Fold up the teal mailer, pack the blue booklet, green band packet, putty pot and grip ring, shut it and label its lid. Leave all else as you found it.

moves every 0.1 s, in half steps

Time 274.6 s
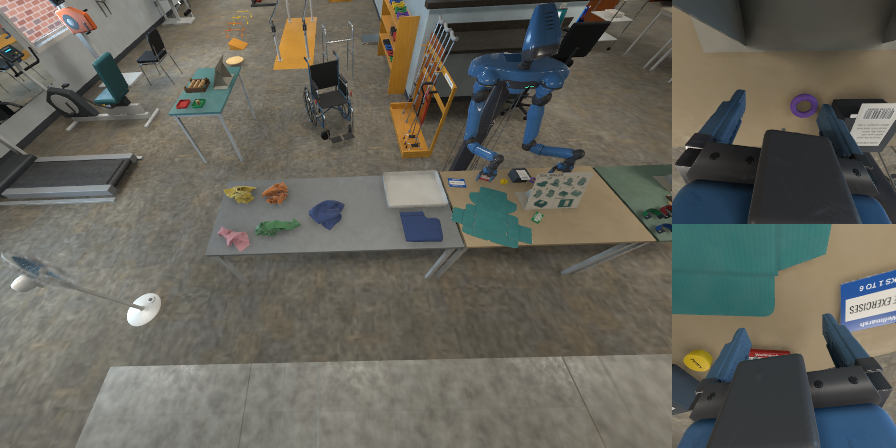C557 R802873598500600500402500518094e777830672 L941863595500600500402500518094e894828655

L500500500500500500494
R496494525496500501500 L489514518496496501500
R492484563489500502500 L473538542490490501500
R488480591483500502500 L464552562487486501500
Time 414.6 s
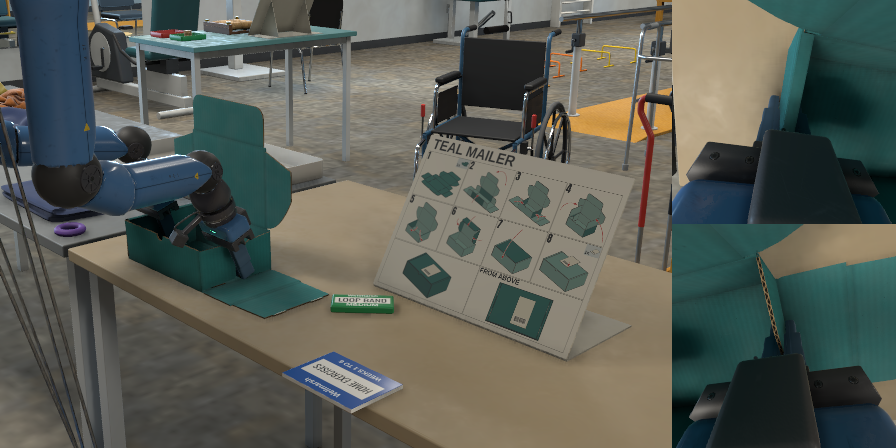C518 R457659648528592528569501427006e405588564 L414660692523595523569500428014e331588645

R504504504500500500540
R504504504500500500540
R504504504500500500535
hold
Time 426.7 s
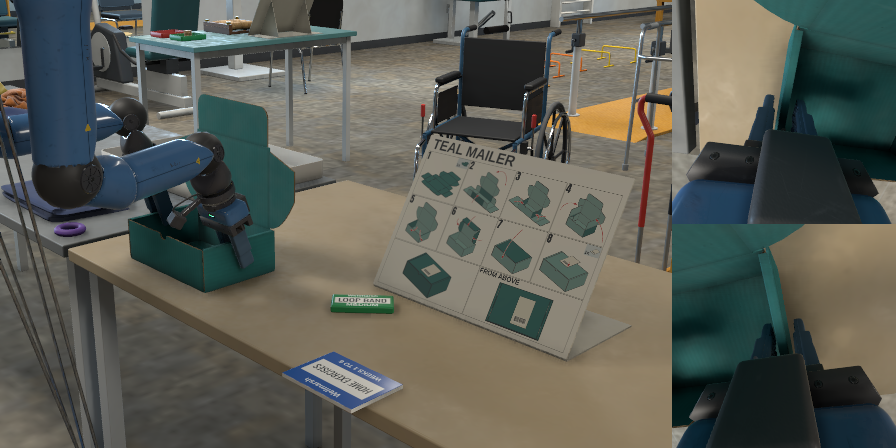C518 R456653646524594523569500427026e404588562 L412646689522595521569500427026e327588643

R486440488492500510500 L460440504488498512500
R486434488490500510500 L444452519490494512500
R486430488490500510500 L424466533494492510500
R488442490492500508500 L410474545494492508500
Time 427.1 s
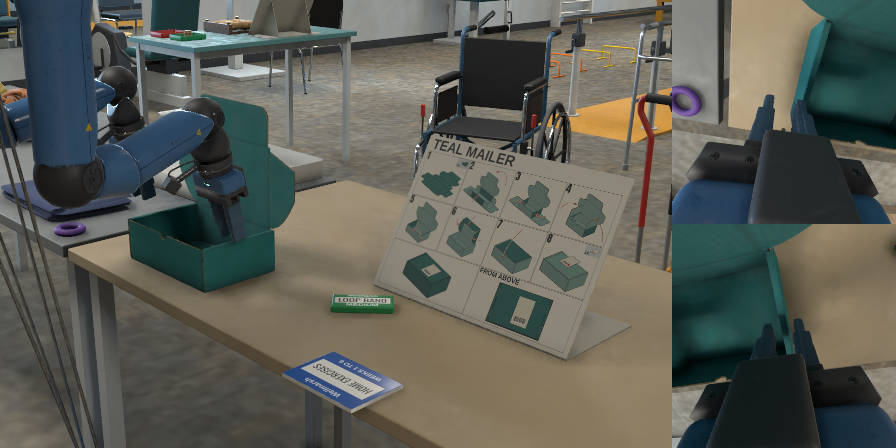C518 R453637643517597516569500428026e405588563 L400633692513598513571500430026e326588641

R494470496 L403478549494492506500
R500492500498500502500 L422482541496492506500
L460492520
hold
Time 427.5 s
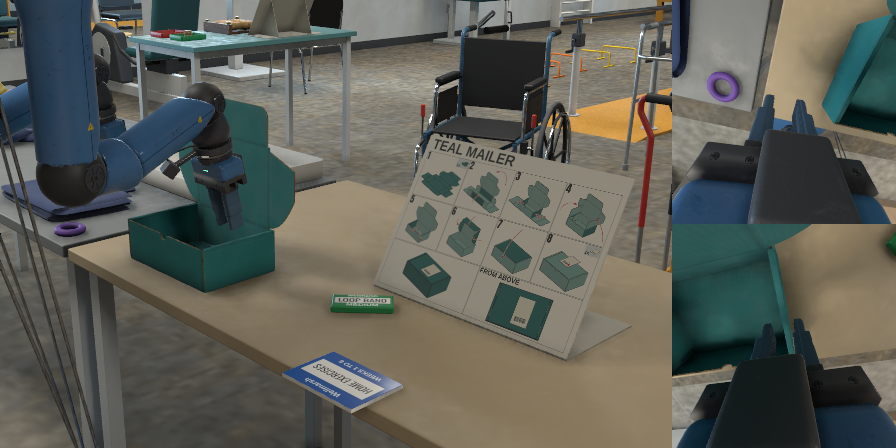C518 R452633642515598514569500428026e405588565 L385630700509599510574500433026e325588637

hold
hold
hold
hold
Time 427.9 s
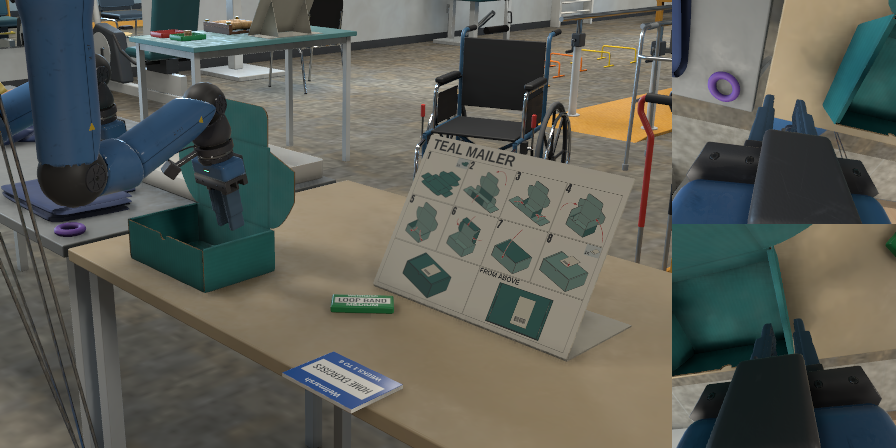C518 R452633642515598514569500428026e405588565 L384630700508599511574501433026e325588637

B492503500
B479507501
B466511501
B459513501
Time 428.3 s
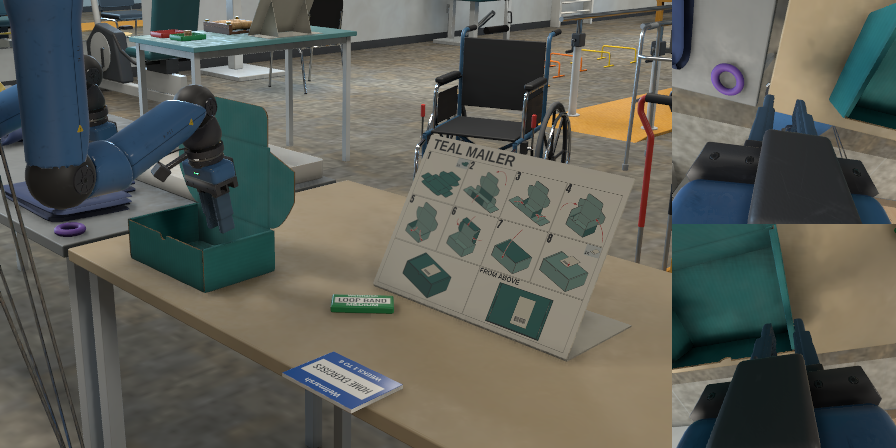C518 R446634640514598514569500428026e398588561 L378630697508599510575501433026e317588634

B460513500
B470510500
B486505500
hold
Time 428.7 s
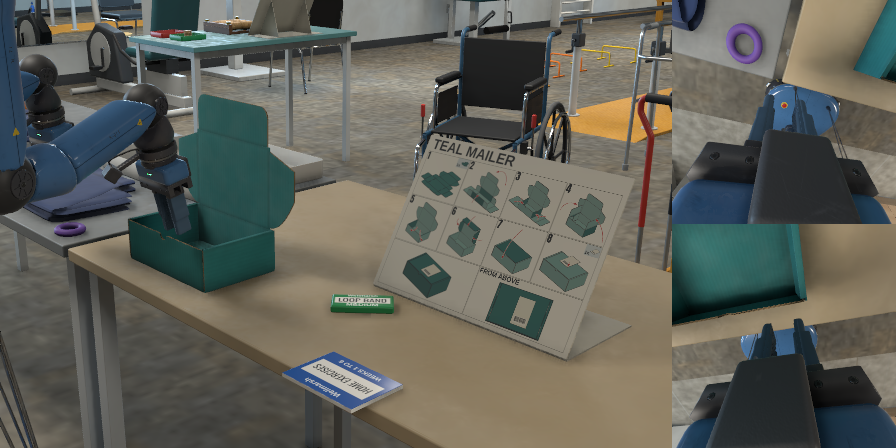C518 R429632632516598515569499428026e385588555 L361629689510599511575500433026e304588628

L518506510
hold
hold
hold
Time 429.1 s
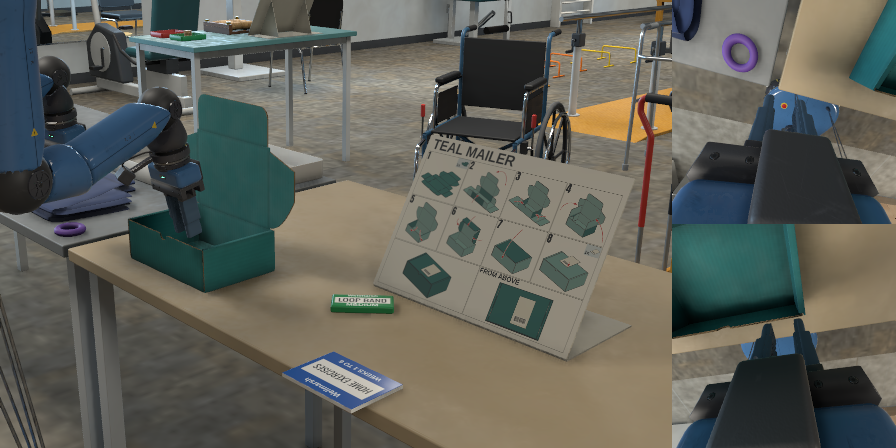C518 R434634634514598514569500428026e386588556 L366630692508599511575501433026e305588629

hold
hold
hold
hold
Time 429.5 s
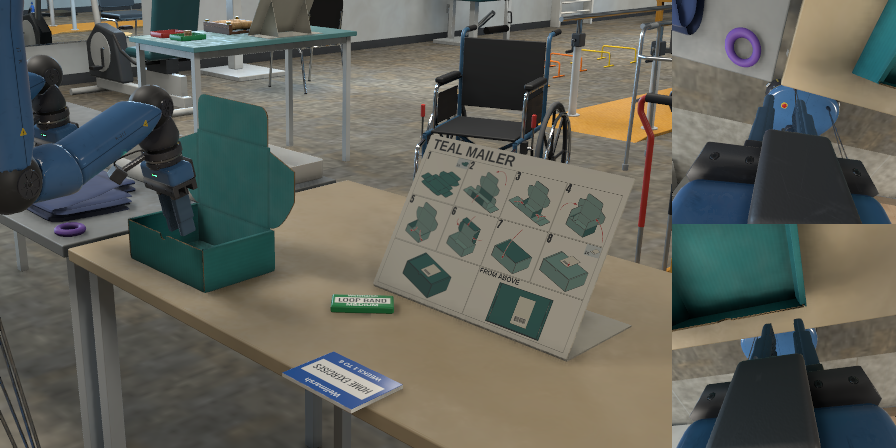C518 R432633633515598514569500428026e385588556 L364630691509599511575501433026e305588628

R522502460496500504524 L468492520498496502500 B500500500
R537498416494500506500 L430484535496494504500
R539496398494500508500 L414480537496492504500
R541498398492500508500 L416478539496492504500
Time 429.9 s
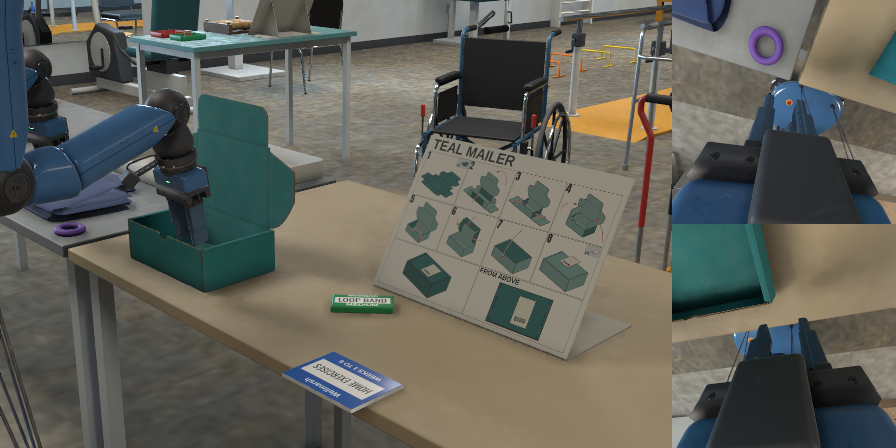C518 R438633622512599511569500428037e382588552 L355628696507599509577501436026e307588627

R547502402490500508500 L420482543496492506500
R549502403490500508500 L428484541496492508500
R551502403490500508500 L456490526
R547500402492502506500 L484496510
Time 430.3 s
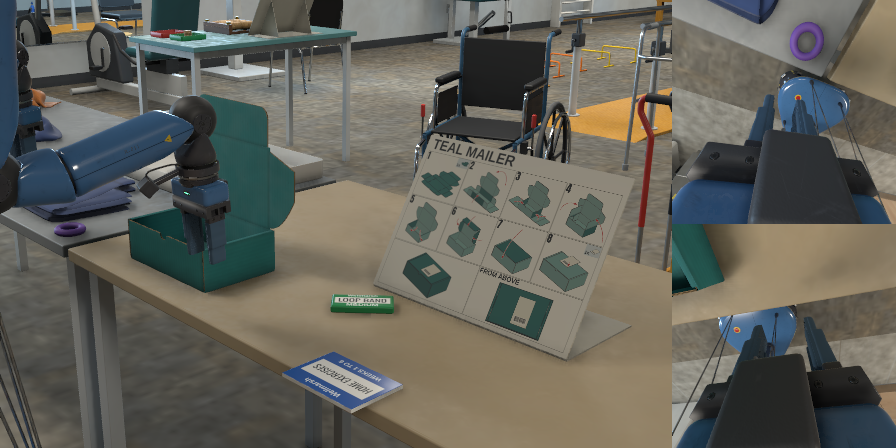C518 R449634598504600505569501428050e379588553 L338624705503600506580501440026e310588629

R543502406496506506500
R539506414502510506500
R537514428512520502500
R535520442520530500500
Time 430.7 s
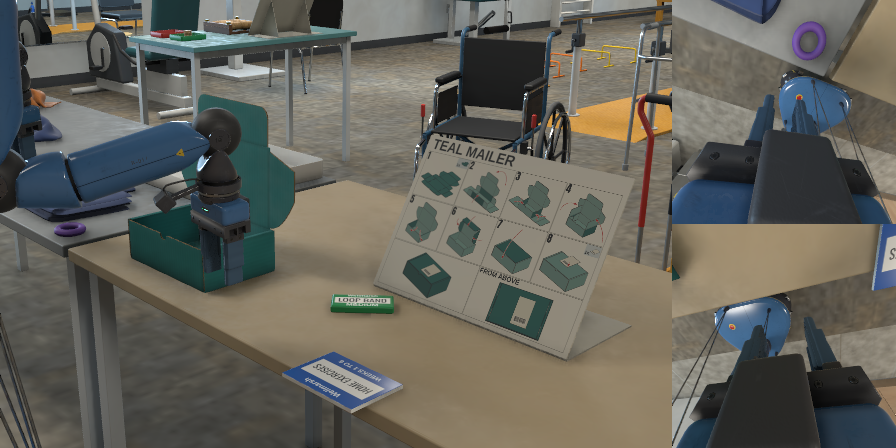C518 R457635580501600508563506422050e380588556 L338623705502600506580502440026e310588629

R531524450526538500500
R528526454530540498500
R528526456532540498500
R528526456532542498500
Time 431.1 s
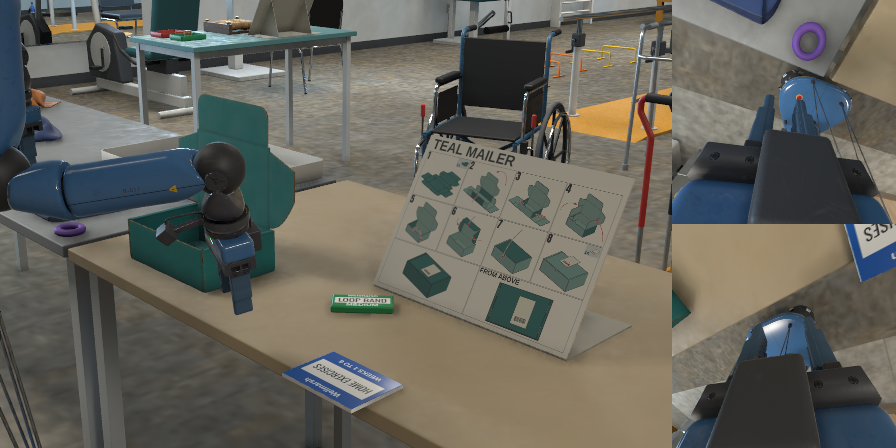C518 R464641570506595530538526411050e381588559 L338624705502600506580502440026e310588629

R530524454532542498500
R530524454532540498500
R530524454532540498500
R530524454530540498500
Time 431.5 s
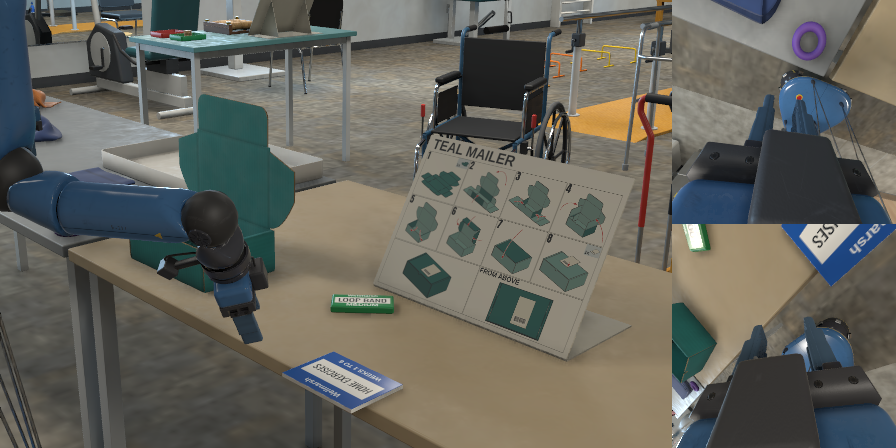C518 R470646561517586547514545412050e385588559 L338624705502600506580502440026e310588629

R530524454530540498500
R530522454532540498500
R531522452532542498500
R533522450532542500500
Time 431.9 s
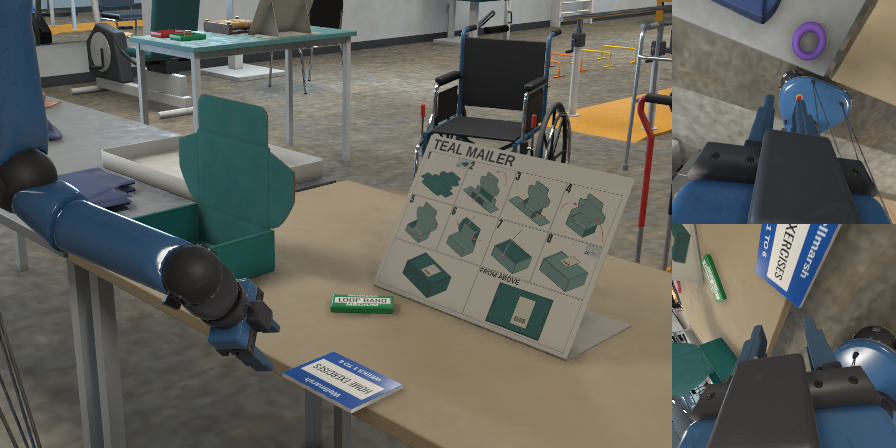C518 R477651549537571560486568428050e391588556 L338624705502600506580502440026e310588629

R533522450532540500500
R533522450532540498500
R531524448532542498500
R529520450528538498500
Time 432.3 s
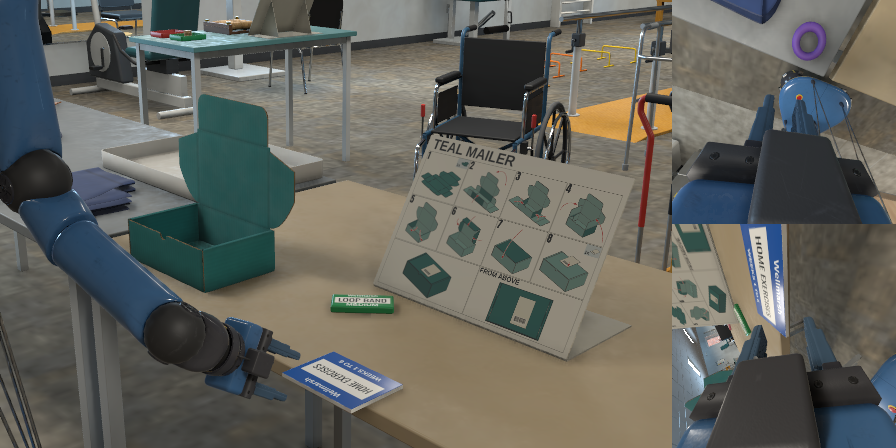C518 R484657538557555562468583455050e398587549 L338624705502600506580502440026e310588629

R518512468518524500500
hold
hold
hold
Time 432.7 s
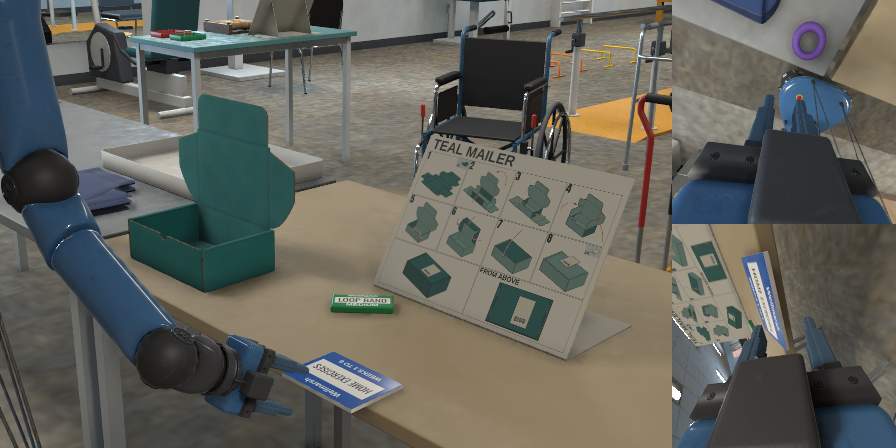C518 R487658534563550560464587466050e400587545 L338624705502600506580502440026e310588629

hold
R516506508
R532512514
R536512518
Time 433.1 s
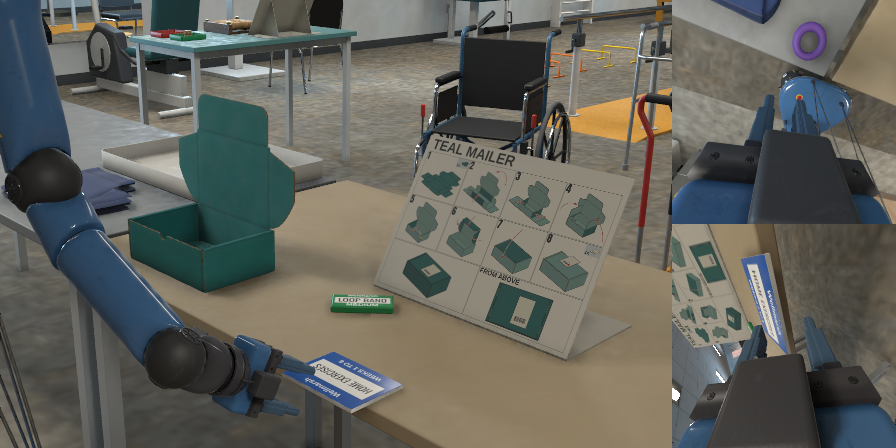C518 R489659535563550559464587466050e403586544 L337624705502600506580502440026e310588629

R532510520
R528508522
R522506522
R512502512
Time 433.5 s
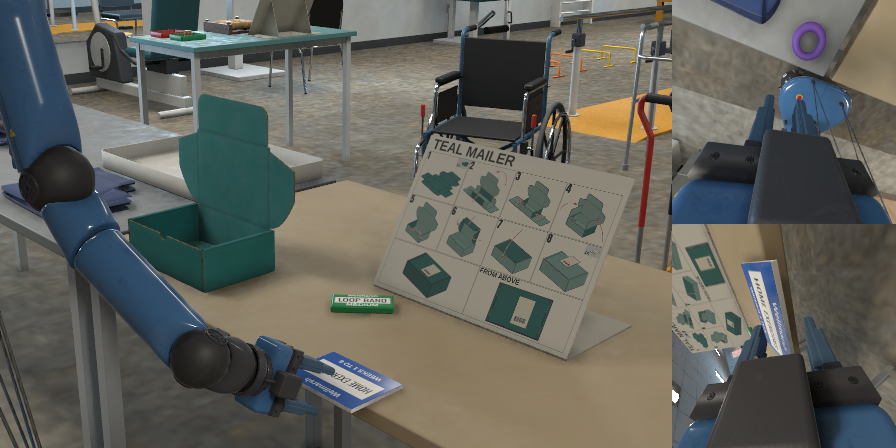C518 R496662540563550560464586465050e407585543 L338624705502600506580502440026e310588629

hold
R500500500
R500500500500498500500
hold
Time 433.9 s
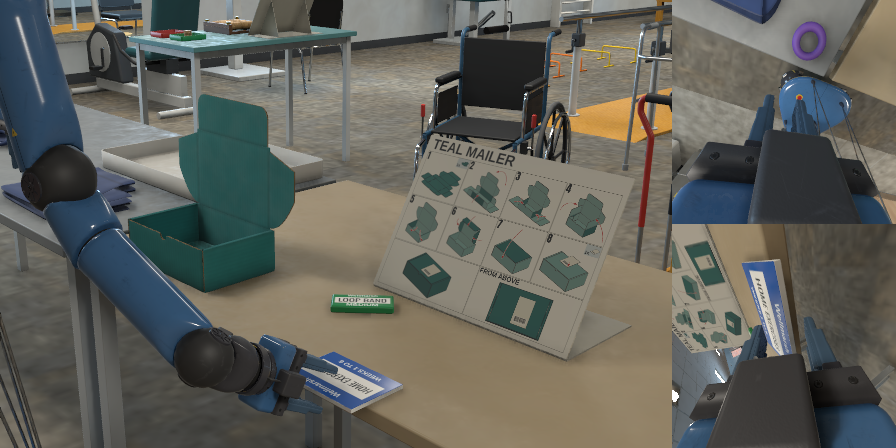C518 R497662541563550560464587465050e408585543 L338624705502600506580502440026e310588629

hold
hold
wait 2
R498498498
hold
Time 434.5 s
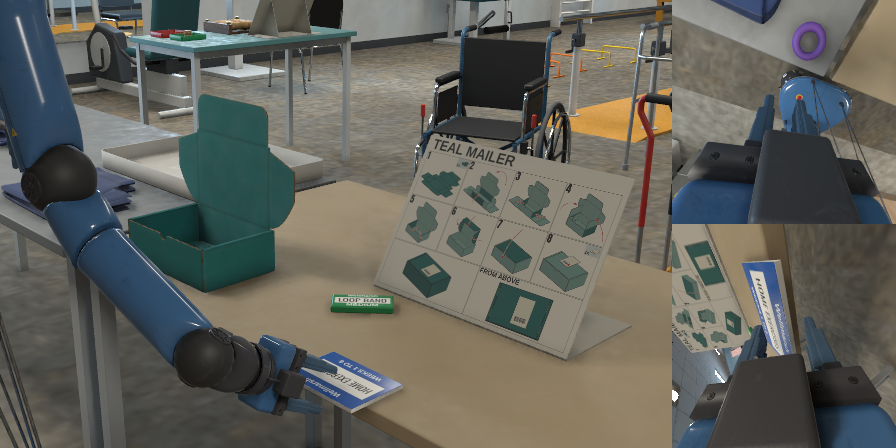C518 R497662541562550560464587465050e408585543 L338624705502600506580502440026e310588629

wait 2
R500500502500500500460
R500500500500500500460
R500500500500500500460
R500498500500500500460
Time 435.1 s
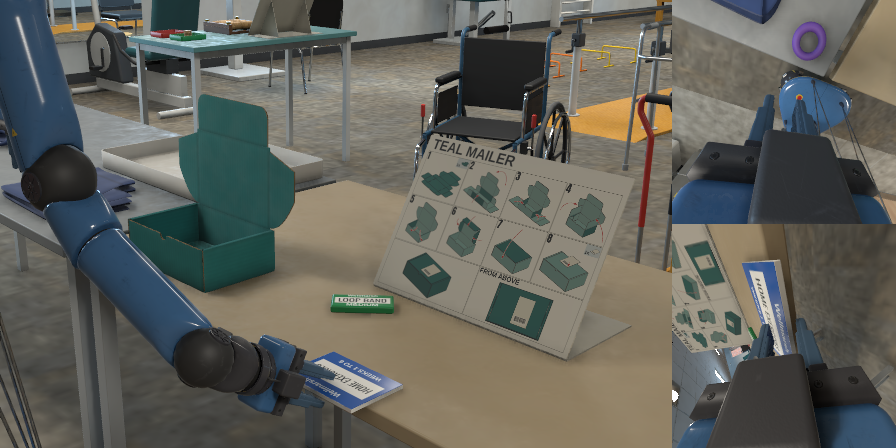C518 R497662541562550560464586465024e408585543 L338624705502600506580502440026e310588629

R500500500500500500469
R500500500
hold
hold
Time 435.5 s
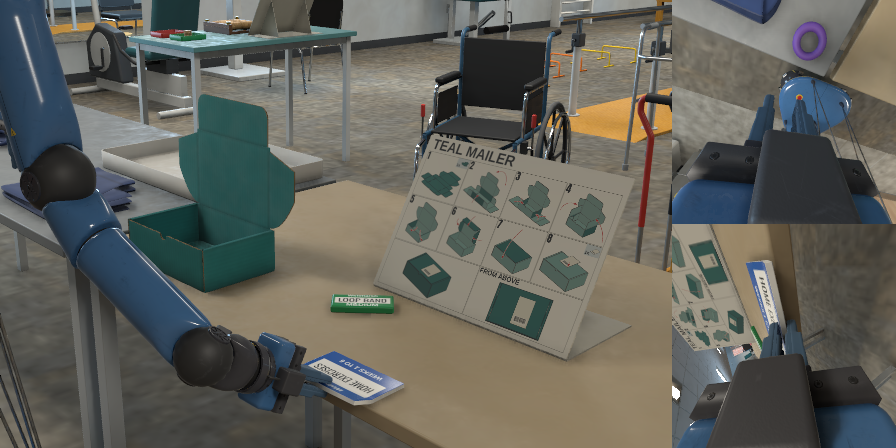C518 R497660541563549561465587466010e408585543 L337624705502600506580502440026e310588629

hold
hold
R498502500
R496480500
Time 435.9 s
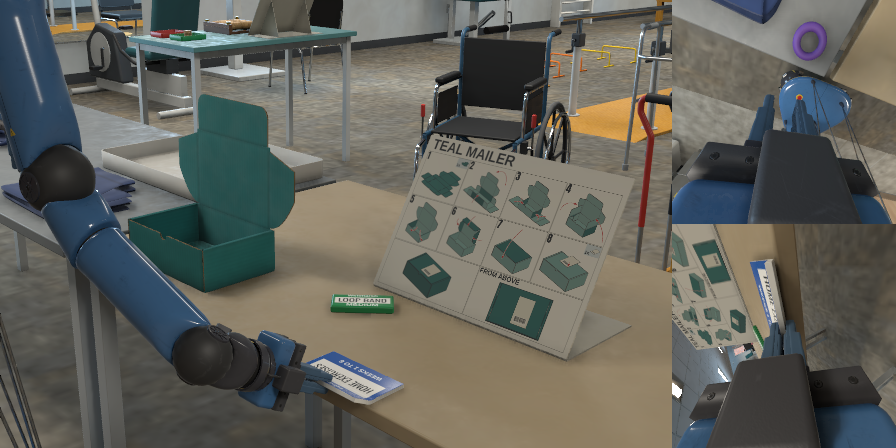C518 R497659541563548561466588466007e407585543 L337624705502600506580502440026e310588629

R492458496494500508500
R490436492492500508500
R484428496488496506500
R478432508484490506500
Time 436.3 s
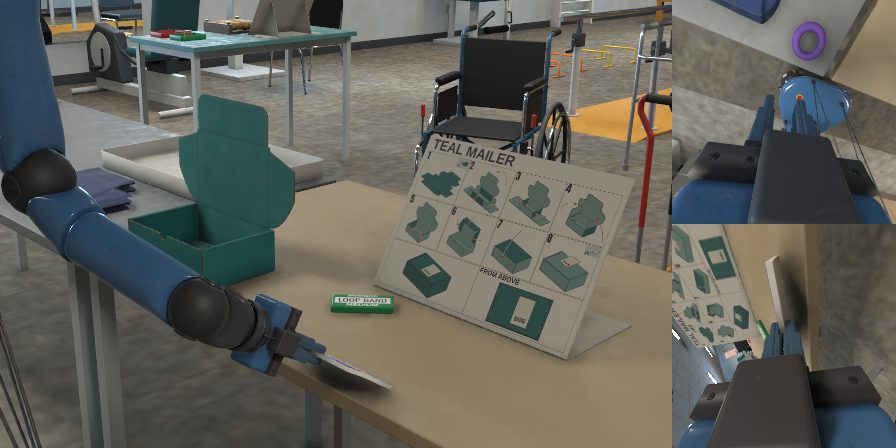C518 R495647540560554558462584461007e399587549 L338624705502600506580502440026e310588629

R472442528480480502500
R464456546472468498500
R457466560468460498500
R455472564468458498500
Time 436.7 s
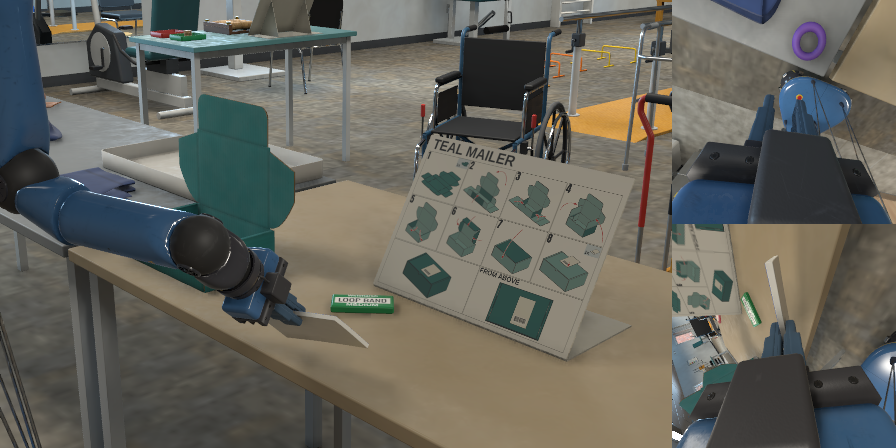C518 R487637549547567557473573437007e391588556 L338624705502600506580502440026e310588629

R455472564468458496500
R455472564466456496500
R455472562466456496500
R457470562468458498500
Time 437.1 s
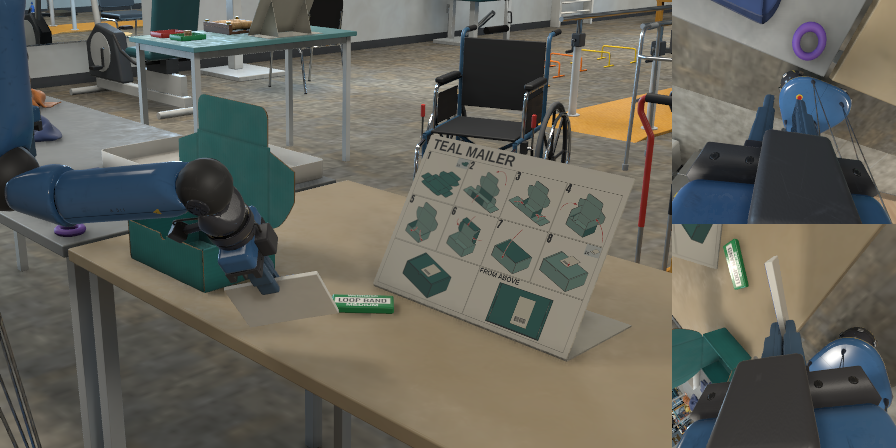C518 R476630564530582549502551414007e383588559 L338624705502600506580502440026e310588629

R457470562468458498500
R457472560466458496500
R457472560466458496500
R457470560468458498500
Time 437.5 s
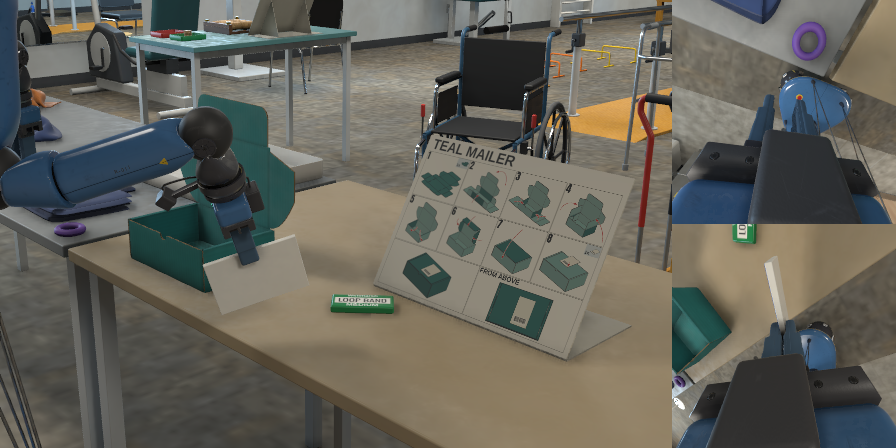C518 R468625576520591536528530409007e378588558 L338624705502600506580502440026e310588629

R457470558468458498500
R459470558466456498500
R461470560470460498500
R461474560476470498500
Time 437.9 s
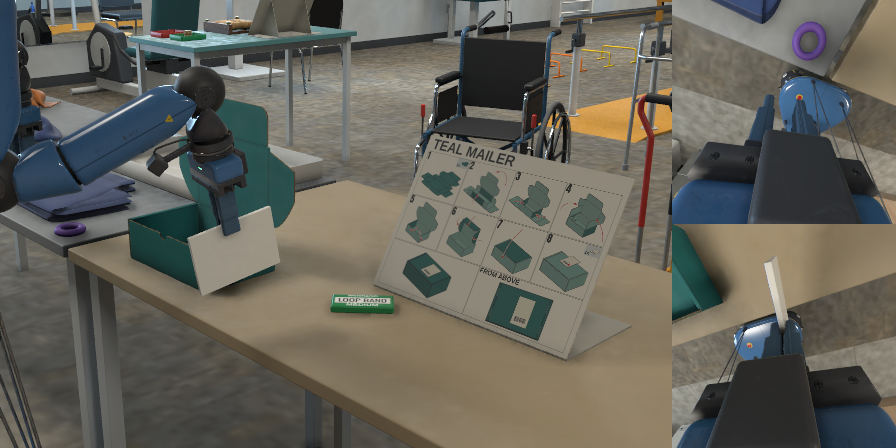C518 R459618589513598517557506418007e379588556 L338624705502600506580502440026e310588629

R459482562486488500500
R459492568502510502500
R459500572516528504500
R459506572526540504500
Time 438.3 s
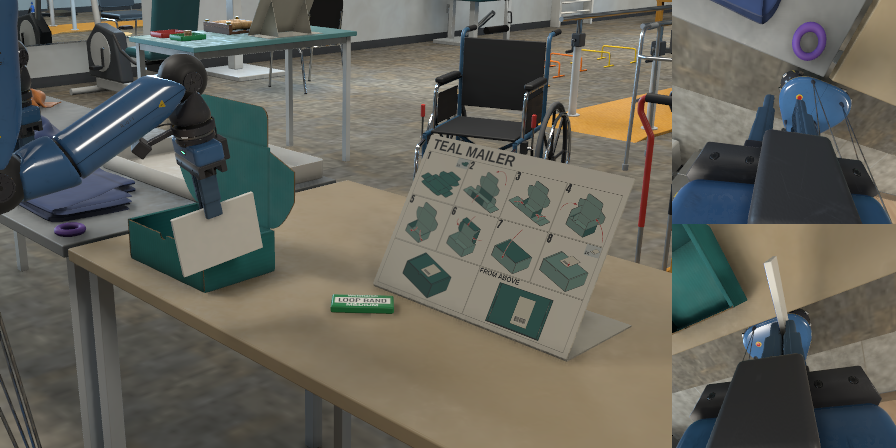C518 R449616606514598516550507414007e380588554 L338624705502600506580502440026e310588629

R461508572530546504500
R461508574530548504500
R461508574530548506500
R461508574532548504500
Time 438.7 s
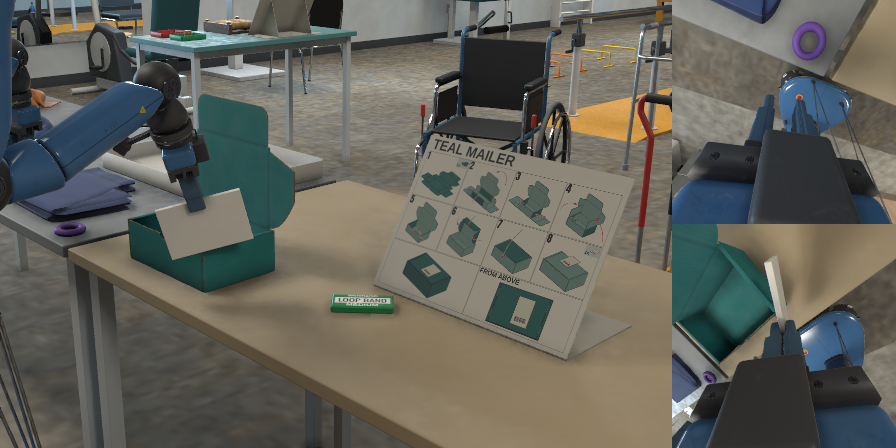C518 R440618621520593530517527405007e377587548 L338624705502600506580502440026e310588629

R461508574532548504500
R463508574532548504500
R463508572530548506500
R463510570530548506500
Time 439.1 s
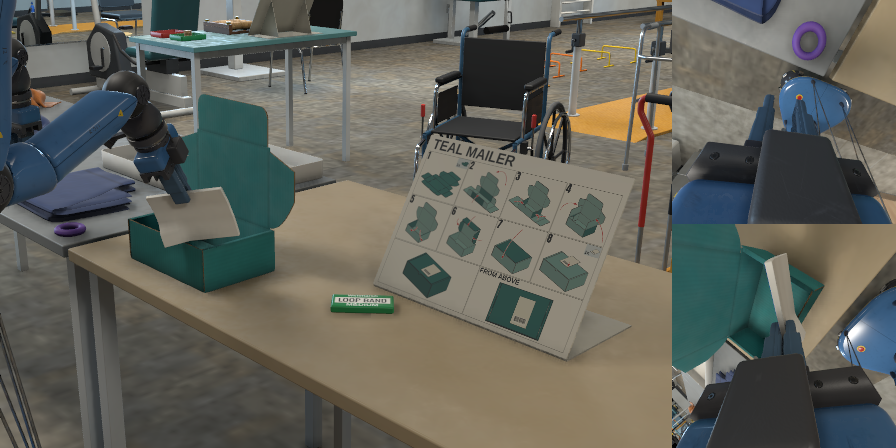C518 R433619635529587540487545412007e379587543 L338623705502600506580502440026e310588629

R465514572530548504500
R465516574528548506500
R463516574530546506500
R463514574530546506500
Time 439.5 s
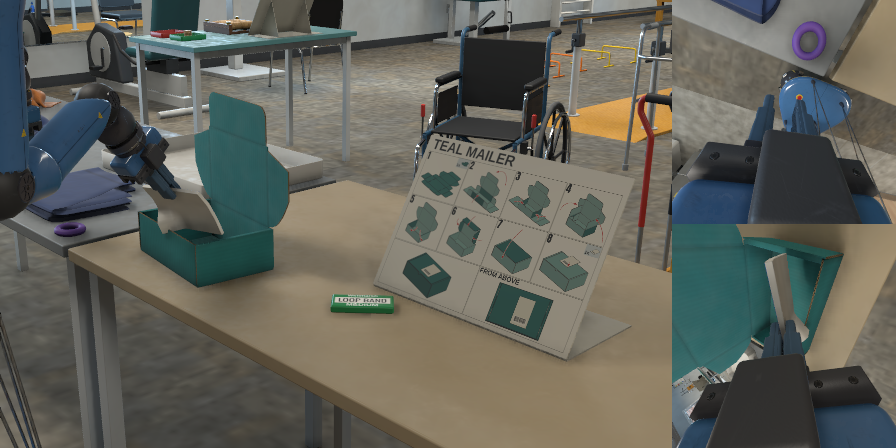C518 R424621652544577545454563437007e384588547 L338624705502600506580502440026e310588629

R473508558524538504500
R486502526512518502500
hold
hold
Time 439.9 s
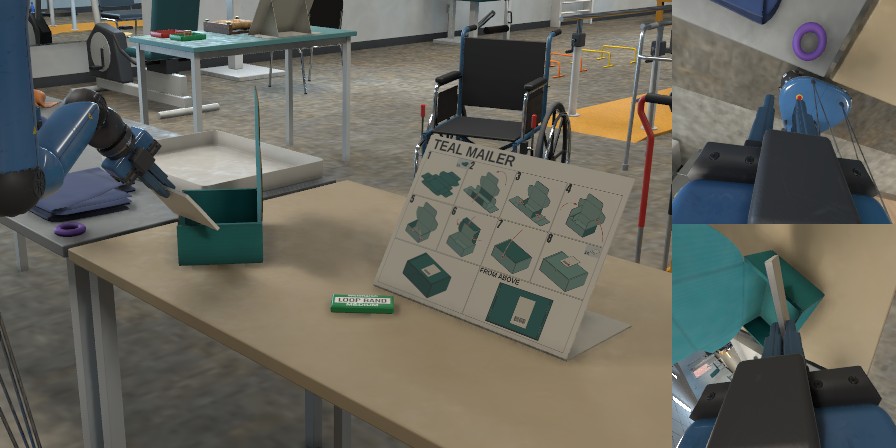C518 R421622658549574546446567449007e386588552 L338624705502600506580502440026e310588629

hold
hold
hold
R502500502
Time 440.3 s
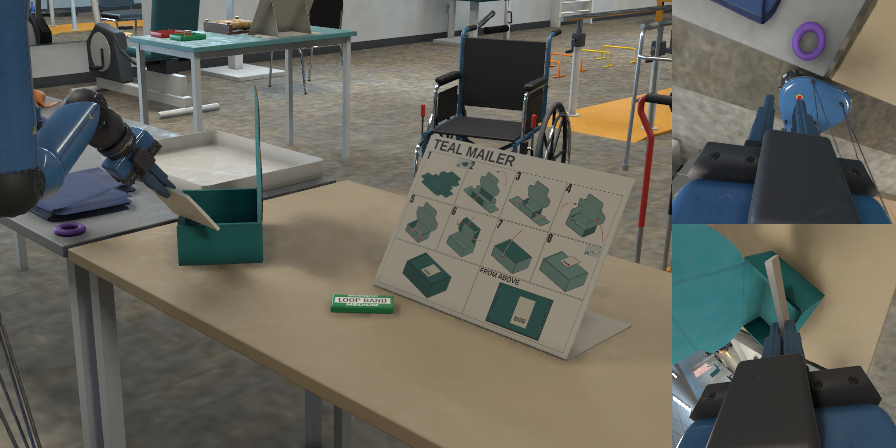C518 R421622658548575546446567449007e386588552 L338624705502600506580502440026e310588629

R502498500
hold
hold
hold
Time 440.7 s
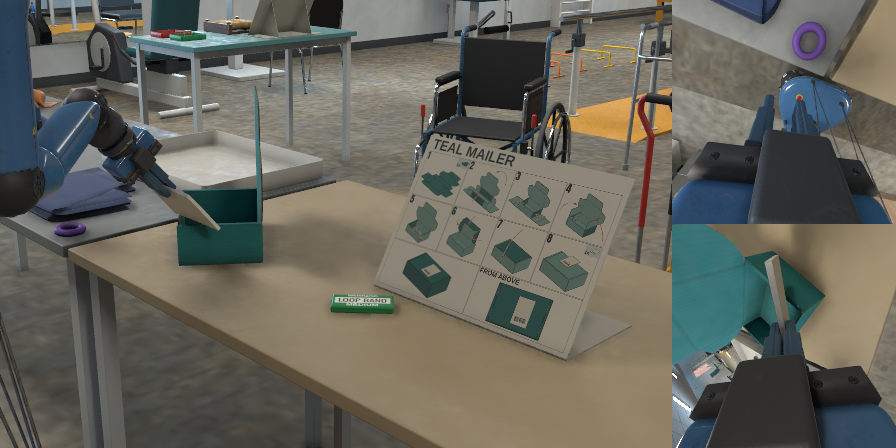C518 R421622658548574546446567449007e386588552 L338624705502600506580502440026e310588629

R516518514498500502500
R532538530494500506500
R536546536492500508500
R536544534492500508500
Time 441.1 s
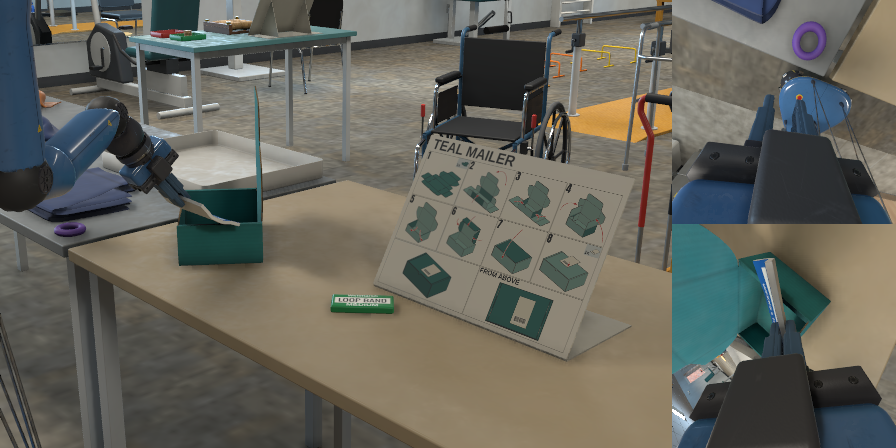C518 R428629664546578543444563446007e387588559 L338624705502600506580502440026e310588629

R534544530492500508500
R530544524494500508500
R522544516
R516546508496502506500
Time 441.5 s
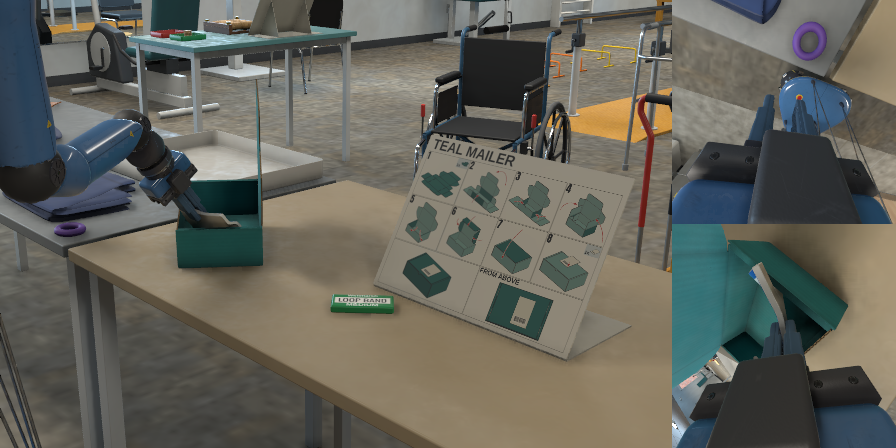C518 R433637669543581541442559444007e389588568 L337624705502600506580502440026e310588629

R512540508
R508532508
R502520502
hold
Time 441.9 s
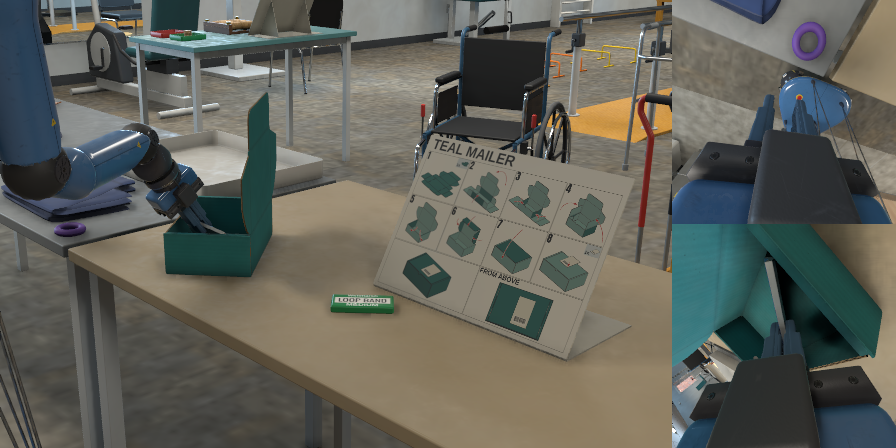C518 R435645670542582540441558444007e390588570 L338624705502600506580502440026e310588629

hold
hold
R494484496 L546504504502512498512
R490470492 L590510509502526496500
